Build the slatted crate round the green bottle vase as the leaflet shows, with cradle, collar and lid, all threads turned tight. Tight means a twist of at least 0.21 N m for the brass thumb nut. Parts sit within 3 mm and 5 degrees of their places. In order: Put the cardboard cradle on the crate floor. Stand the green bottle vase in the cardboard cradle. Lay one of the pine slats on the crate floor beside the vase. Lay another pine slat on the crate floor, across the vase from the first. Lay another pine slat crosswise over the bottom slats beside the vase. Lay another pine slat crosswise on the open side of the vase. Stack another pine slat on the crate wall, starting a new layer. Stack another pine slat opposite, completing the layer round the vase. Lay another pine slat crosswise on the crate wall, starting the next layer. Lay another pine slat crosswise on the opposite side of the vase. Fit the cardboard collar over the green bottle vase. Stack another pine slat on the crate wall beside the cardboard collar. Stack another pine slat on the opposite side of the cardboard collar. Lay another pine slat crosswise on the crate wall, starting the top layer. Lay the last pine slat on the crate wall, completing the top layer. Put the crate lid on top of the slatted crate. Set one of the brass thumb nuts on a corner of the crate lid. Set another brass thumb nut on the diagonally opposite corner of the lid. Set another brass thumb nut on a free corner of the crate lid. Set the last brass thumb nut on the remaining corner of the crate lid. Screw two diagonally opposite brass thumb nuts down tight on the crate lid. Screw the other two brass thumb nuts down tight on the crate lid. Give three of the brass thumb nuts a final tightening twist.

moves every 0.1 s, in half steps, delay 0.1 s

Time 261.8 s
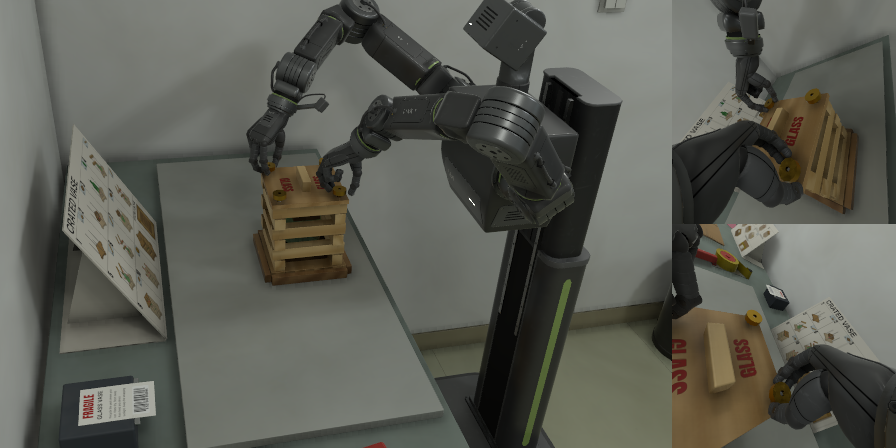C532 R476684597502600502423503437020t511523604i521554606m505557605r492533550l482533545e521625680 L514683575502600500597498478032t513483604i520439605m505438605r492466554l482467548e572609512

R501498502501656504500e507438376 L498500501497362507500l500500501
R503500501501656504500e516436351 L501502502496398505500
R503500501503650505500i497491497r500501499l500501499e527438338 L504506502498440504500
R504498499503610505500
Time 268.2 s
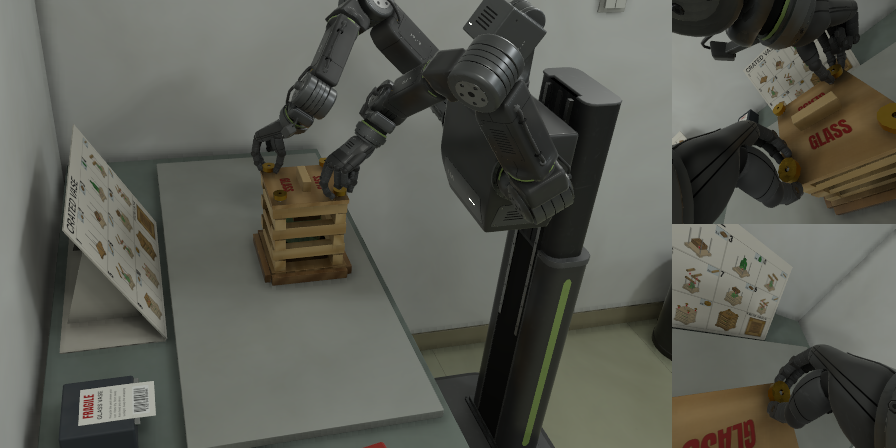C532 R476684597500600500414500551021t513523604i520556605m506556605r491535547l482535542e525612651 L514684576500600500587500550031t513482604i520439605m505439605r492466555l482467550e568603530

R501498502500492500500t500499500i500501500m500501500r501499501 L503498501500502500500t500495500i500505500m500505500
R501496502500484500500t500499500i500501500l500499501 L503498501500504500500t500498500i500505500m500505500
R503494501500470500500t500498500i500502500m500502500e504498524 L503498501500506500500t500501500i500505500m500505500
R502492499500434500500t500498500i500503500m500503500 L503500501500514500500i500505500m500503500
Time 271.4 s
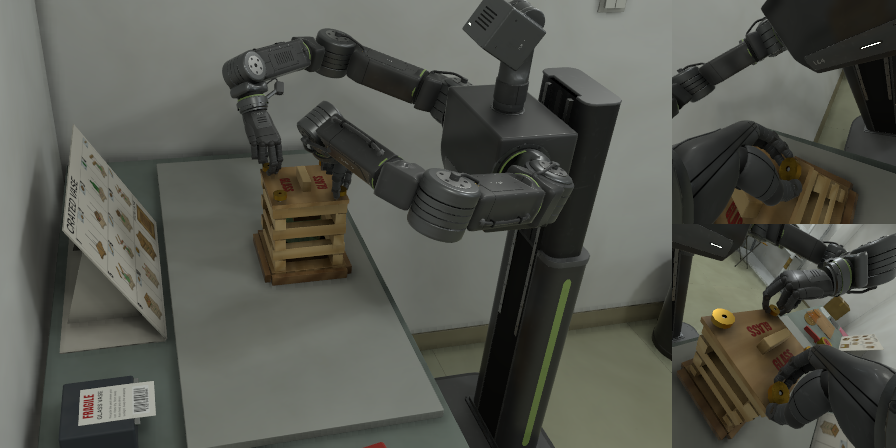C532 R476684597500600500547501412023t513519605i520555606m506555606r492534555l482533550e508648674 L513684576501600500480500402025t513480604i520442605m506443605r491465548l482465543e554645498

R501500502500566500500t501513497i499496498m499496497r500500497l501500498 L503494501500376500500m500496500r500500501l500500501e575430468
R501498502500604500500t501514496i499494498m499495497 L503494501501362502500i500498500r500500503l500502504
R503498501500634500500t501511497i499495498m500495498l501500498 L506496501502358503500r500501503l500501503
R503498501498646501500t501509498i499495499m500496499r500500498l501500498e554416543 L506496501502358503500i500499500r500501505l501502503
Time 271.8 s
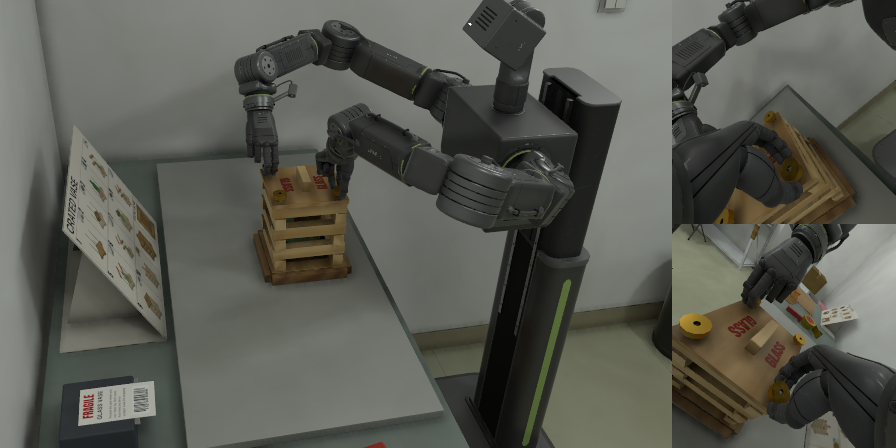C532 R476684597500600502503502400021t513522604i520556605m505556605r492534553l482533548e513642682 L513683575501600498547498412031t512483604i520439605m506439605r492466550l482466546e566632495

R503498501497652502500t500509498m500495499r500500498 L504496502504358502500l501501503
R503498501497652502500t501511498i499494499r500500498l500500498e548396482 L501496502502358503500r500500503l501500503e537368603
R503498501497654502500t501512497m500494498r500500498l500500498e533408453 L500496500502356503500r500500502
R503498501497650502500r500500498e515434434 L499498498501360504500l500500501e494418618
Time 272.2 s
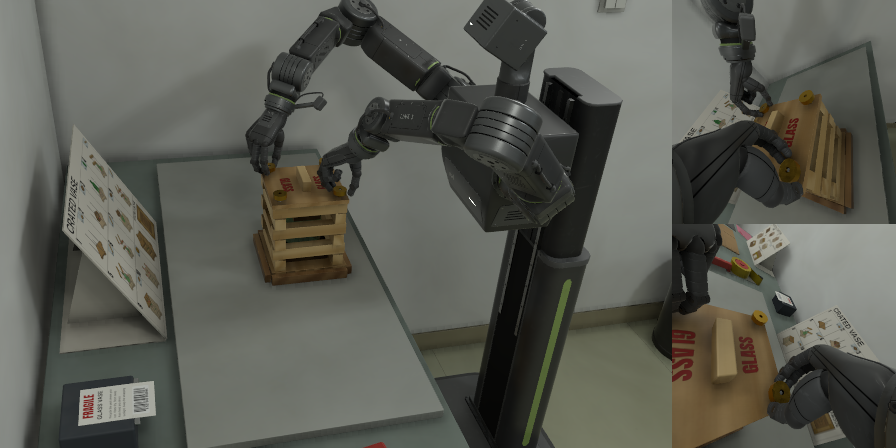C532 R476684597502600502430502429021t512523604i520555605m505556605r492533550l482533546e520627682 L514683576502600500595498468031t512483604i520439605m506439605r492466554l482467549e572612508

R501498502498626504500r500500498l500500498 L499498498499382506500r500500501l500500501
R500498500499596506500r500501498l500501498 L499498498498410504500
R500498500501572504500 L502498499498434504500
R500498500501558502500 L501500502497446502500
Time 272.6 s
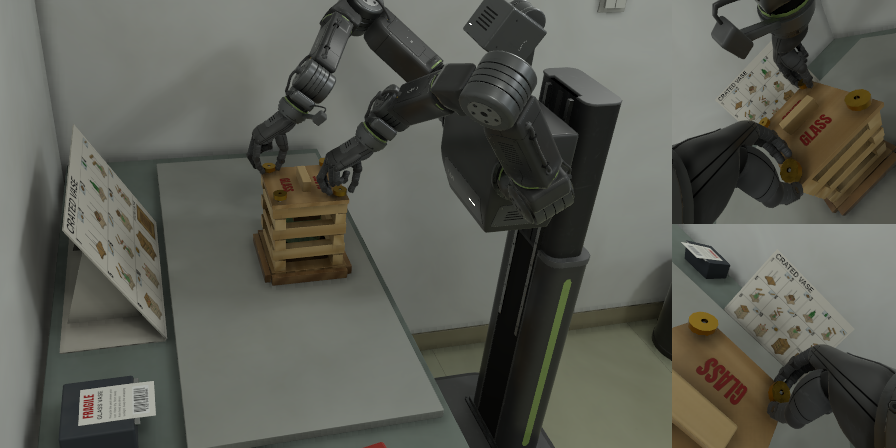C532 R476684597500600500402500480020t512522604i520555605m505556605r492534548l482534543e521620673 L514683576500600501597499523031t512483604i520439605m506439605r492466555l482467550e570605521

R501498502500554500500t501507499i499496499m500496499r500501499l500501499 L503502501498450501500
R501498502500556500500e507474439 L501502502498454501500
R503500501502582499500t501508498e514464411 L501502502500466500500
R503500501502604499500r499501500e529452376 L503504501
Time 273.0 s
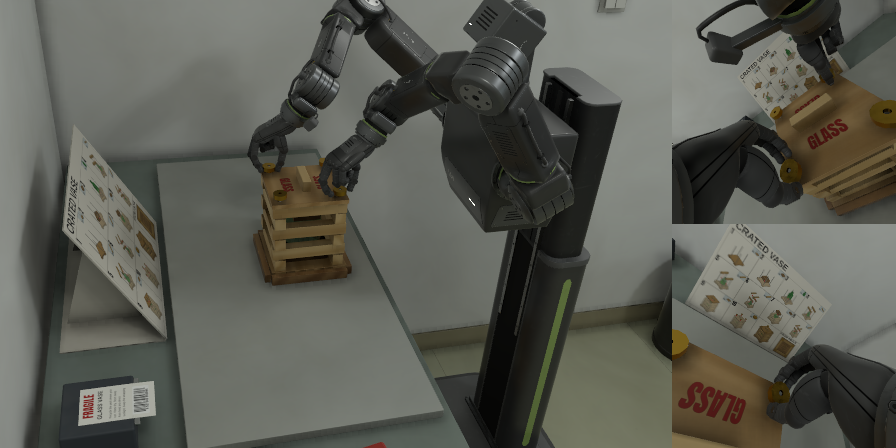C532 R476684597501600499401501512021t513521605i520555605m505555605r492535547l482535543e522617664 L513683576500600501588500547031t512483604i520439605m506439605r492466555l482467550e569603529

R504498499503590501500
R504498499502558503500 L502504499
R503498501t501511497m500495498
Rt502511497i499494498 L502500503
